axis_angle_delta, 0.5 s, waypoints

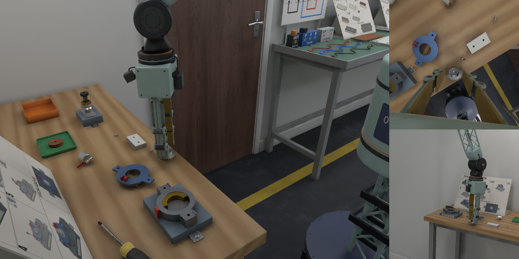R 734 -329 47, -1 1 -100, -65 -76 0, 60. Base. Camera 1042 317 487, -47 -74 -49, -84 54 -2

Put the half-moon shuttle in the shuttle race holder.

position: 0.0 -0.1 -0.6; rotation: -0.59 -0.80 0.03 0.7
base: 0.0 0.0 0.0
